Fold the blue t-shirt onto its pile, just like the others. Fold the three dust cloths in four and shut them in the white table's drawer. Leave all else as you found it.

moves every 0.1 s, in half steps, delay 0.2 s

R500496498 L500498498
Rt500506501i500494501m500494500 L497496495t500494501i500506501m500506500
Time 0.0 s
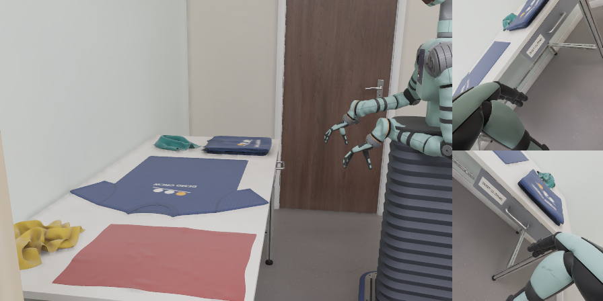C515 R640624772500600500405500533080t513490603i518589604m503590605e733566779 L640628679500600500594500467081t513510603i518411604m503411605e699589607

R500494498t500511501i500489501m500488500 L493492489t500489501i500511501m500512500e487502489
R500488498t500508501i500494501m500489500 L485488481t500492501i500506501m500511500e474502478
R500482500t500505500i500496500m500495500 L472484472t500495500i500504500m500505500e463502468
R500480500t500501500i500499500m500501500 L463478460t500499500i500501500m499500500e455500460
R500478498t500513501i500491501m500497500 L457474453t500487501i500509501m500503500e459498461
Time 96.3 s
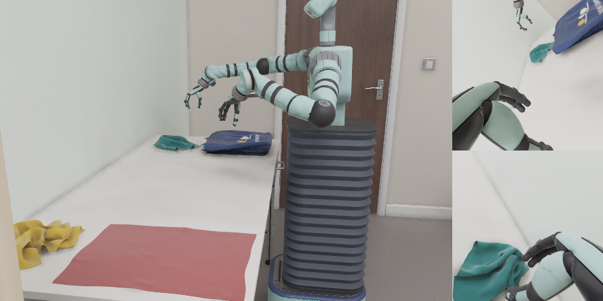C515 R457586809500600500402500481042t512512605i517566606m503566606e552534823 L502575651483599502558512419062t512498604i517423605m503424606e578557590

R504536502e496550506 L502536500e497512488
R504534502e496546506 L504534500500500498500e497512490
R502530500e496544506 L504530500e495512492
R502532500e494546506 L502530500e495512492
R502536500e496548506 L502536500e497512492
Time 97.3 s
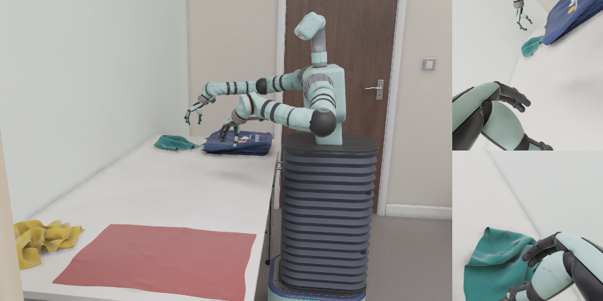C515 R457607809500600500402500481042t512512605i517566606m503566606e551560828 L502596651484599502558511419062t512498604i517423605m503424606e578563585

R502502500e496526506 Le498494496
hold
L504496500
hold
hold
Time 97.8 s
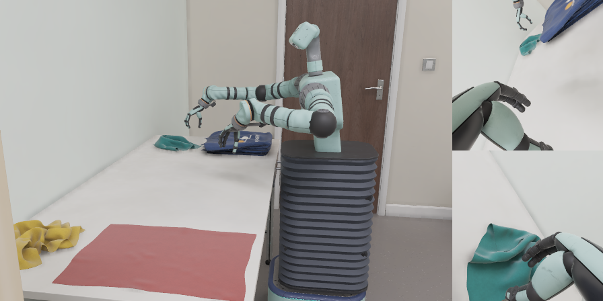C515 R457611809500600500402500481042t512512605i517566606m503566606e551569831 L502601651483599502558512419062t512498604i517423605m503424606e578563583

R502502500
R502504500
R502506500
R502510500
R502514500
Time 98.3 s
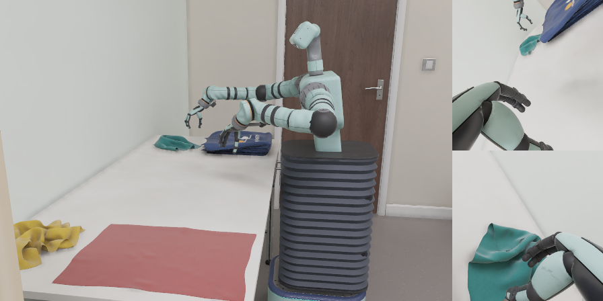C515 R457611809500600500402500481042t512512605i517566606m503566606e551569831 L503601651483599502558512419062t512498604i517423605m503424606e578563583

R502518500
R500522498
R500526498500498500500
R502530500
R502530498500498502500
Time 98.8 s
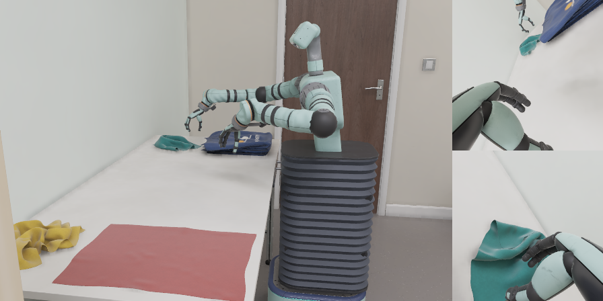C515 R457616808500600500402500481042t512512605i517566606m503566606e551571830 L503601651483599502558512419062t512498604i517423605m503424606e578563583

R502532498
R500532500
R500532500502498500500
R502532498
R502528498
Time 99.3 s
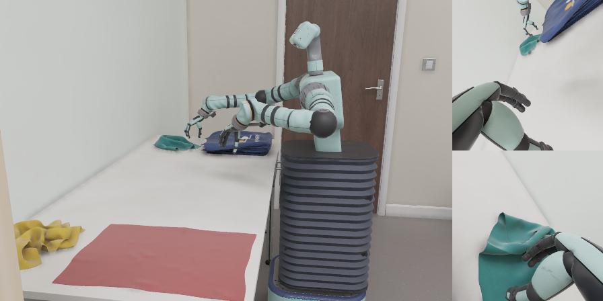C515 R456625808500600500402500479042t512512605i517566606m503566606e551576828 L503601651483599502558512419062t512498604i517423605m503424606e578563583

R502526500
R502524500
R502518500
R502514500
R502510500
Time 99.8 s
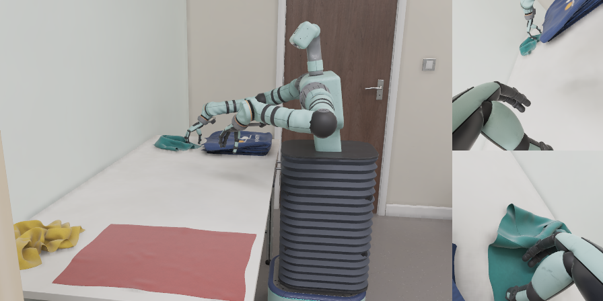C515 R456634808500600500402500478042t512512605i517566606m503566606e550580825 L503601651483599502558512419062t512498604i517423605m503424606e578563583

R502506500
hold
R502504502
R502504502t501501500
Rt501501499
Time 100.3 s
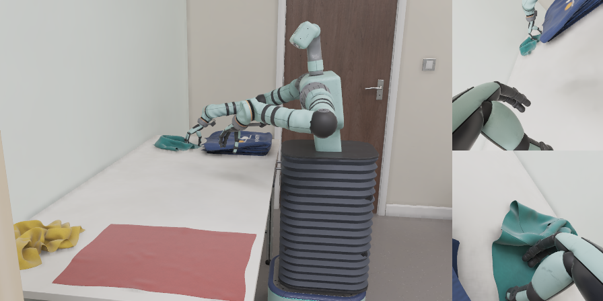C515 R456636807500600501402500478042t512512605i517566606m503566606e550581824 L503601651483599502558512419062t512498604i517423605m503424606e578563583

hold
Rt501504500i500497500m500497500
Rt500505500i500495500m500495500 L502496502
Ri500495500m500495500
Rt500505500i500494500m500495500
Rt500504500i500494500m500495500
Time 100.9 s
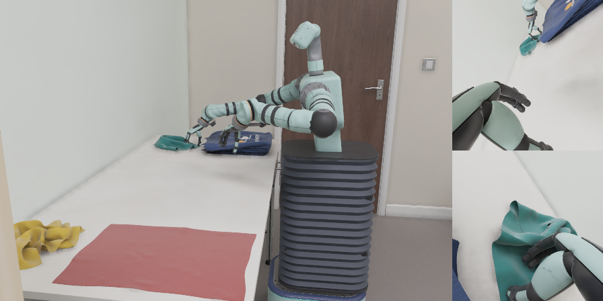C515 R456636807500600500402500478036t513514604i517563606m503563605e550581824 L503601651483599502558512419062t512498604i517423605m503424606e578563583

Rt500504500i500494500m500495500
Rt500504500i500494500m500495500
Rt500504500i500494500m500495500
Rt500504500i500494500m500495500
Rt500505500i500494500m500495500
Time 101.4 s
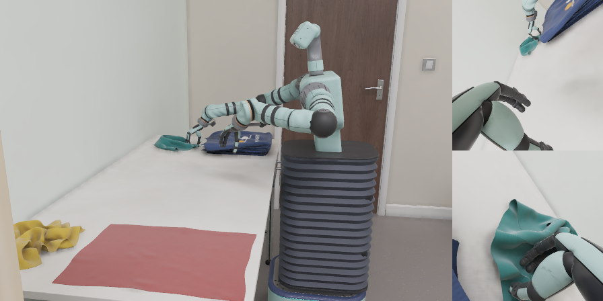C515 R456636807500600500402500478024t513519604i517555606m503555605e550581824 L503601651483599502558512419062t512498604i517423605m503424606e578563583

Rt500505500i500494500m500495500
Rt500505500i500494500m500495500
Rt500505500i500494500m500494500
Rt500505500i501494499m500494500
Rt500505500i501493499m500494500
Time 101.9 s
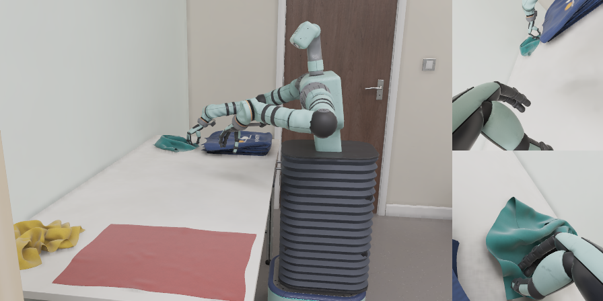C515 R456636807500600500402500478010t513525605i517546606m503548606e550581824 L503601651483599502558512419062t512498604i517423605m503424606e578563583

Rt500505500m500494500
Rt500506500i500496499m500495500
hold
Rt502518494i498489495m501494497
Rt504533483i496479488m501488492
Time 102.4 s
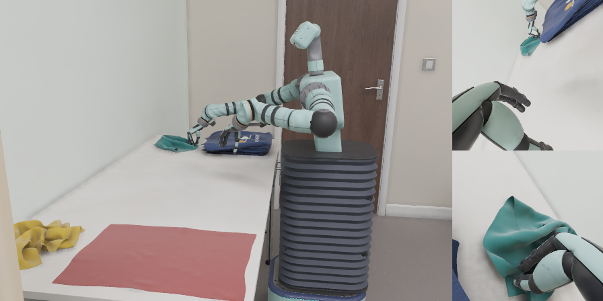C515 R456636807500600501402500478000t512528605i519540605m503540606e550581824 L503601651483599502558512419062t512498604i517423605m503424606e578563583

Rt507542473i495472481m502484489
Rm501485490
hold
Ri495473482
hold
hold
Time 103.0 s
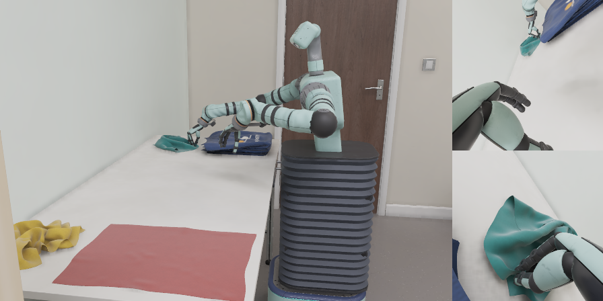C515 R456636807500600501402500478000t512531605i518540605m503539606e550581824 L503601651483599502558512419062t512498604i517423605m503424606e578563583

R502498502
R502492502
R500482502498500502500
R498468500498500504500
R496456498498500506500
R494446498498500506500
R492436497498500506500
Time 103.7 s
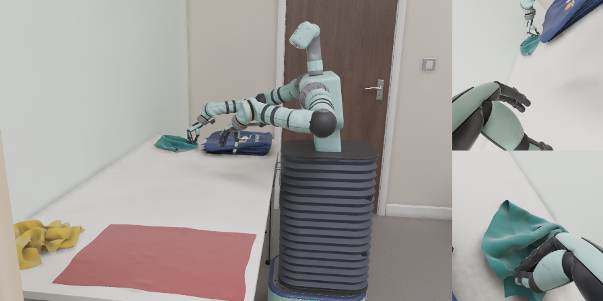C515 R455632807498600500402498478000t512531605i518540605m503539606e550580825 L503601651483599502558512419062t512498604i517423605m503424606e578563583

R489430493498498506500
R487426487499498508500
R487424483499500508500
R488424477497500510500
R490426473497500512500
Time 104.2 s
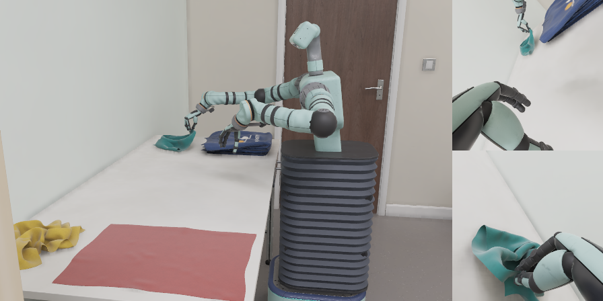C515 R451614805491600499403491478000t512531605i518540605m503539606e550573827 L503601651483599502558512419062t512498604i517423605m503424606e578563583

R488428473497500512500
R488430471497500512500
R488428467497500512500
R488428467497500512500
R488430467497500512500
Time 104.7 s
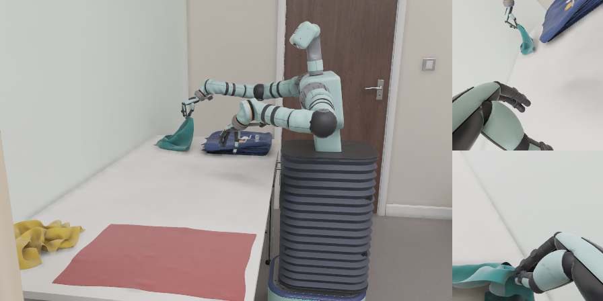C515 R447594797480598496404480478000t512531605i518540605m503539606e547567827 L503601651483599502558512419062t512498604i517423605m503424606e578563583

R488430467497500512500
R490430465497500512500
R491432460497500512500e483472485
R493434456497500512500
R493436454497500512500
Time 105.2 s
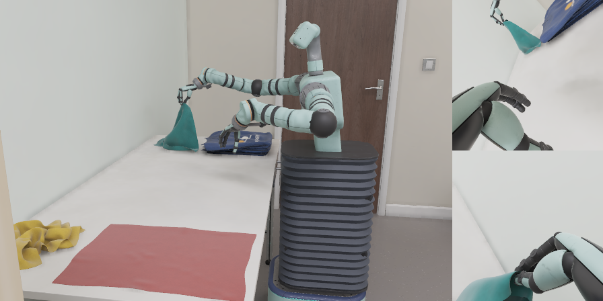C515 R443575787470595493407469479000t512531605i518539605m503539606e543561824 L503601651483599502558512419062t512498604i517423605m503424606e578563583

R495440452497498514500
R499444448497498512500
R500446444497498512500
R500450440497498512500
R502454438497498512500
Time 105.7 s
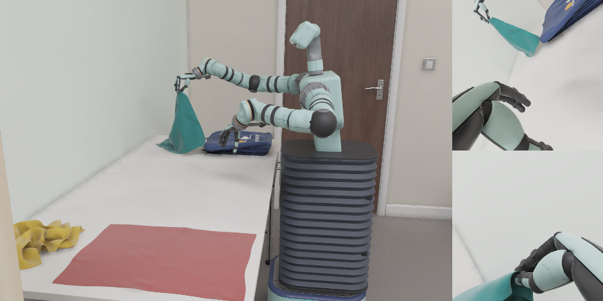C515 R441559773459591490412458479000t512531605i518539605m503539606e539555819 L503601651483599502558512419062t512498604i517423605m503424606e578563583

R504454438497498512500
R506454437497498512500
R506454437497496512500
R504456440497498512500
R504458444497498510500
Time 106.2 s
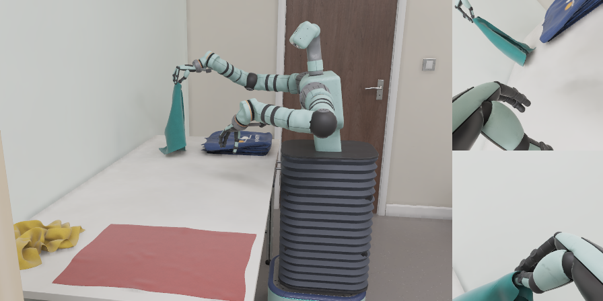C515 R440546755449585487417448479000t512531605i518539605m503539606e534551811 L503601651483599502558512419062t512498604i517423605m503424606e578563583

R505464448497498510500
R503468456499498508500
R504472466498498506500
R504480476498500506500
R505486484
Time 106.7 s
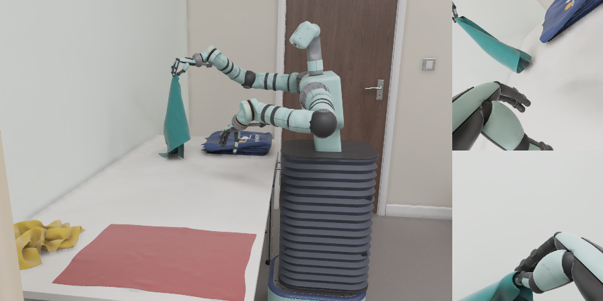C515 R440536740443580484423441478000t512531605i518539604m503539606e530547802 L503601651483599502558512419062t512498604i517423605m503424606e578563583

R503490492
R502494498498498502500
hold
hold
R504496502
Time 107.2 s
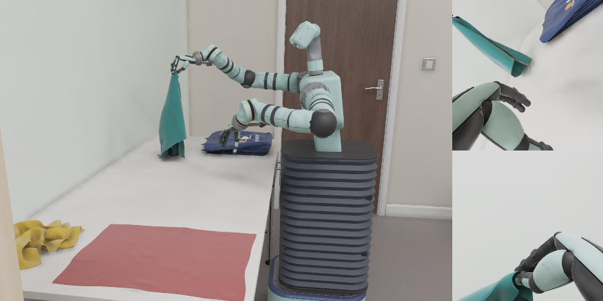C515 R440534736441579483424438479000t512531605i518539604m503539606e529546799 L503601651483599502558512419062t512498604i517423605m503424606e578563583

hold
hold
R504496504
hold
R504496504
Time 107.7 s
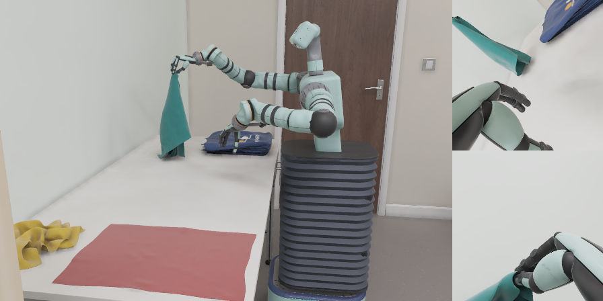C515 R440534736441579483424438479000t512531605i518539604m503539606e529547799 L503601651483599502558512419062t512498604i517423605m503424606e578563583

hold
hold
hold
hold
hold
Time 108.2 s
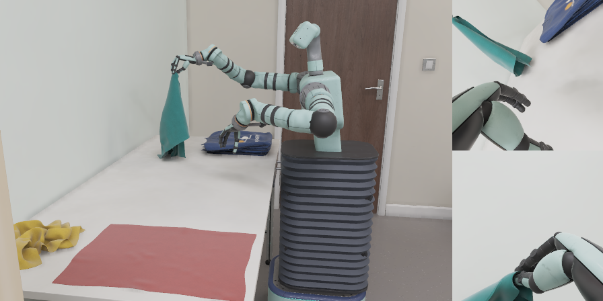C515 R441534737441579483424438479000t512531605i518539604m503539606e529547799 L503601651483599502558512419062t512498604i517423605m503424606e578563583

hold
hold
hold
hold
hold
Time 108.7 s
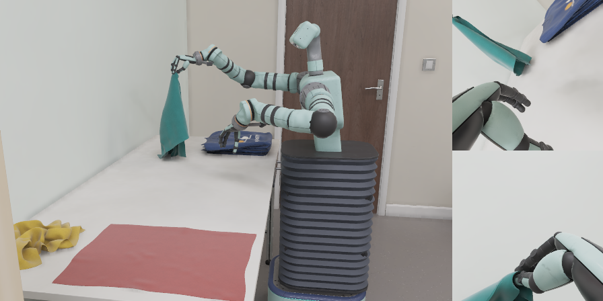C515 R441534737441579483424438479000t512531605i518539604m503539606e529547799 L503601651483599502558512419062t512498604i517423605m503424606e578563583

hold
hold
R506490502 L502490502e498486498
R506476502e503486492 L504478502500500502500e498464498
R506462502e505478484 L504464502e500448498
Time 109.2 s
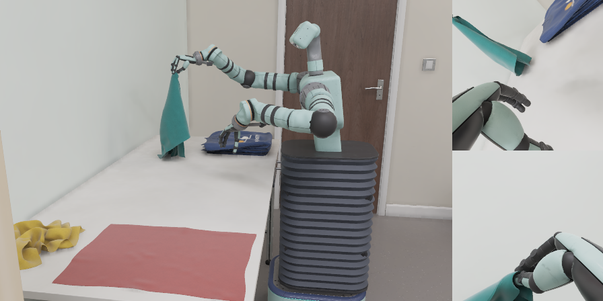C515 R441534737441579483424438479000t512531605i518539604m503539606e529547799 L503601651483599502558512419062t512498604i517423605m503424606e578563583

R508452501500502502500e507470482 L506454500e498438498
R506444502e507464480 L506446500e498432498
R504452502e507466482 L504452502e496440500
R502460504500500500500e509466485 L500458502e496446500
R500460502e509464485 L500460502e496444500
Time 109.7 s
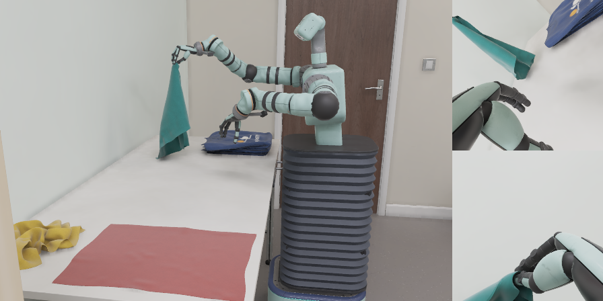C515 R442522736440578483425438479000t512531605i518539604m503539606e530539796 L503589651482598502558512419062t512498604i517423605m503424606e579549583

R502460502e507464486 L502458502e498446500
R504462502e507466488 L504460500e498452500
R502462502e507464488 L504460500e498452500
R502460502e507464488 L504460502e498452500
R502462504e507466488 L502460502e498454502
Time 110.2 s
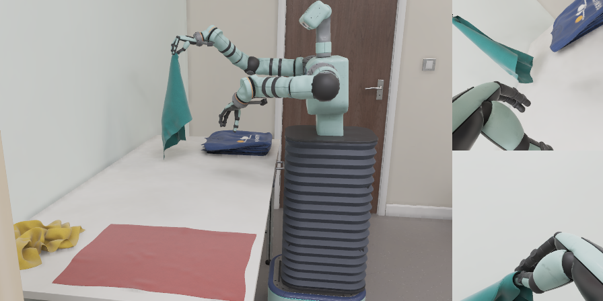C515 R441511736440578483425438479000t512531605i518539604m503539606e533529793 L503579651482598502558512419062t512498604i517423605m503424606e578534583

R502462504e507464488 L502458502e496454502
R502456504500500500500e507460486 L502456502e498450502
R502456502e505460484 L502456500e498450502
R502464502e505466486 L504462500e498456502
R502476504e505476488 L504472502e496468500
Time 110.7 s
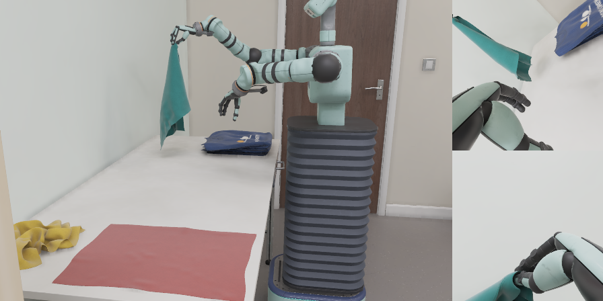C515 R441500737440578483425438479000t512531605i518539604m503539606e535519790 L502568651482598502558512419062t512498604i517423605m503424606e578519583

R502486502500500500500e501490488 L502484504e496480500
L502494502e498492500
Le500502500
hold
hold
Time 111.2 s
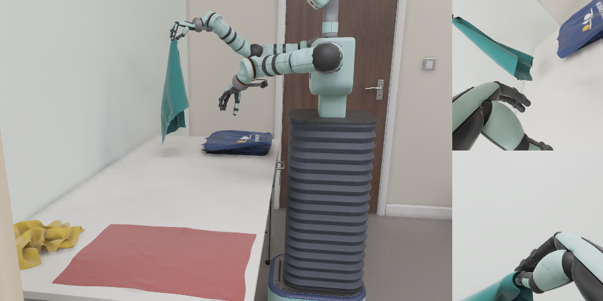C515 R441497737441579483424438479000t512531605i518539604m503539606e536514787 L503563651482598502558512419062t512498604i517423605m503424606e577511583

L504492502500500500500
L504496502 B500501500
B500507500
B499517500
B498528500
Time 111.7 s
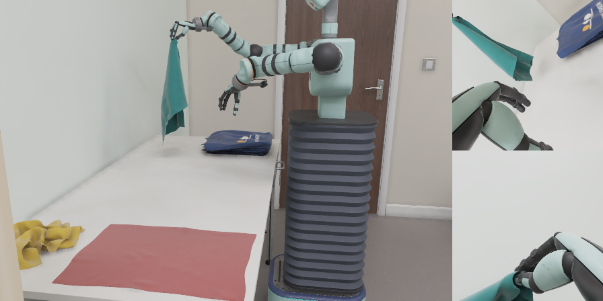C515 R441496737440579483424438479000t512531605i518539604m503539606e536514787 L503563650483598502558512419062t512498604i517423605m503424606e577511583

B498539500
B498547500
B497554500
B497559499
B497561499
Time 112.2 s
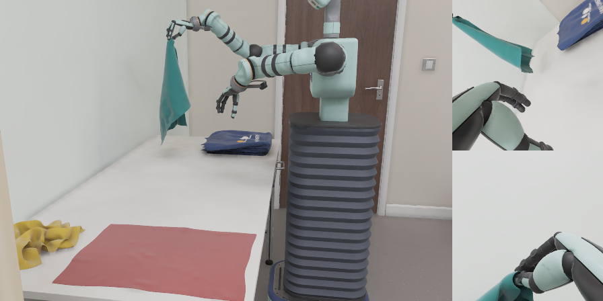C515 R439496716440579483424438479000t512531605i518539604m503539606e534514769 L500563630483598502558512419062t512498604i517423605m503424606e576511566

B497561500
B497559500
B497554500
B497548500
R505496510 B498540500
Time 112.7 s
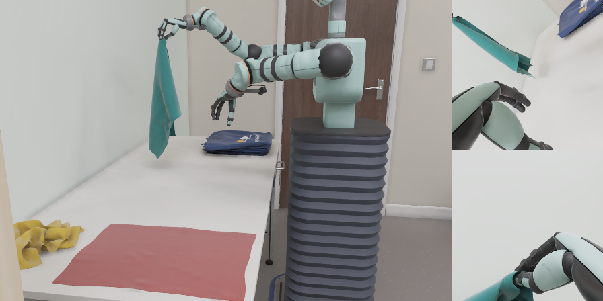C515 R435496683441579484424438479000t512531605i518539604m503539606e530514737 L497564597483598503558512419062t512498604i517423605m503424606e572511533

B498531500
B499520500
B500509500
hold
hold
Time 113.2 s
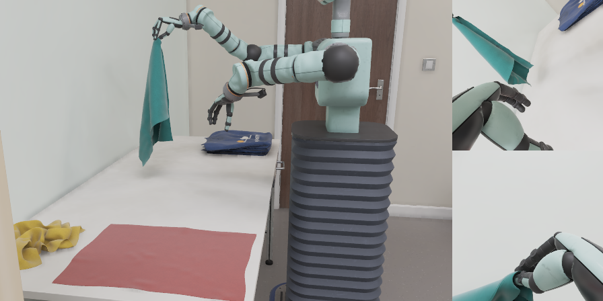C515 R433496665440579484424438479000t512531605i518539604m503539606e528514717 L495564579483598503558513419062t512498604i517423605m503424606e569511513

hold
hold
hold
hold
hold
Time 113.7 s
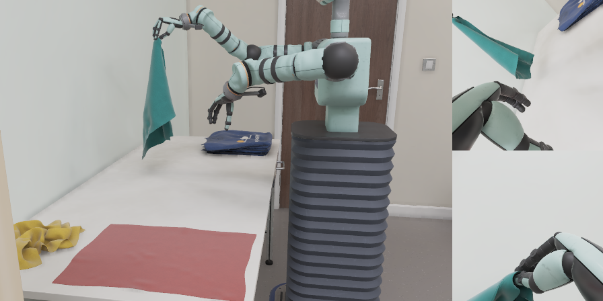C515 R433496667440579484424438479000t512531605i518539604m503539606e528514716 L495563580483598502558512419062t512498604i517423605m503424606e570511513

hold
hold
hold
hold
hold
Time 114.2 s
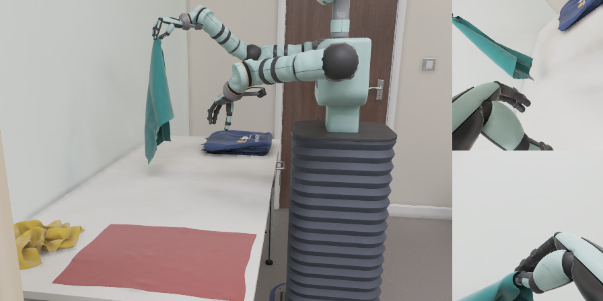C515 R433496666440579484424438479000t512531605i518539604m503539606e528514716 L495563580483598502558512419062t512498604i517423605m503424606e569511513

hold
hold
hold
hold
hold
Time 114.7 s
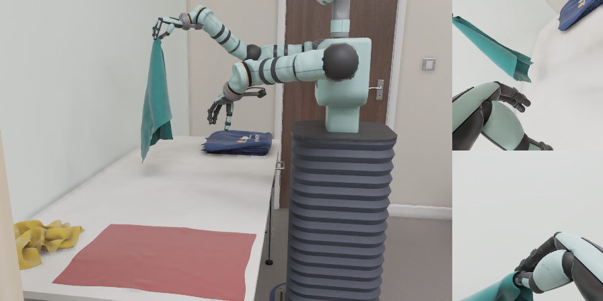C515 R433496666440579484424438479000t512531605i518539604m503539606e528514716 L495563580483598503558512419062t512498604i517423605m503424606e570511513

hold
hold
hold
hold
hold
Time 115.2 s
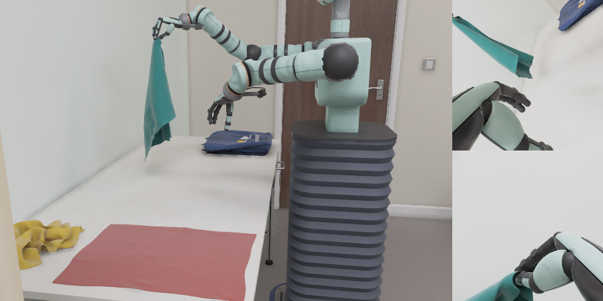C515 R433496666440579484424438479000t512531605i518539604m503539606e528514716 L495563580483598503558512419062t512498604i517423605m503424606e570511513

hold
hold
hold
hold
hold
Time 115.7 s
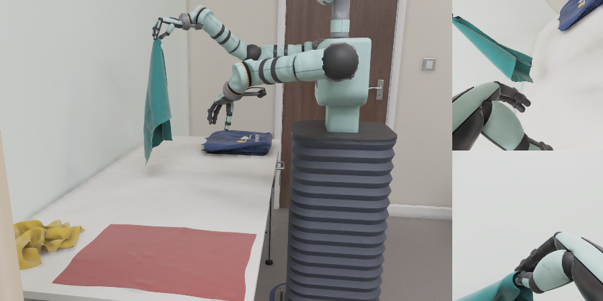C515 R433496666440579484424438479000t512531605i518539604m503539606e528514716 L495563580483598502558512419062t512498604i517423605m503424606e569511513

hold
hold
hold
hold
hold
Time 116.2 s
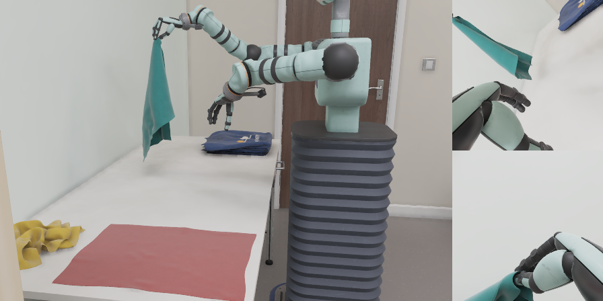C515 R433496666440579484424438479000t512531605i518539604m503539606e528514716 L495563580483598502558512419062t512498604i517423605m503424606e569511513

hold
hold
hold
hold
hold
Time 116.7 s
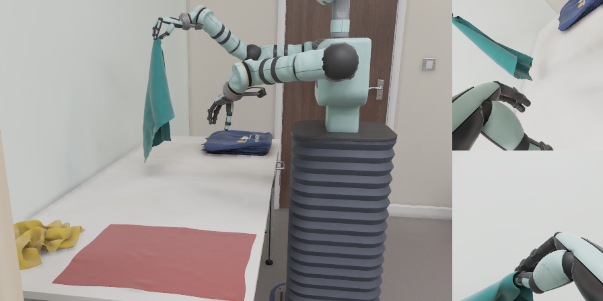C515 R433496666440579484424438479000t512531605i518539604m503539606e528514716 L495563580483598502558512419062t512498604i517423605m503424606e569511513

hold
hold
hold
hold
hold
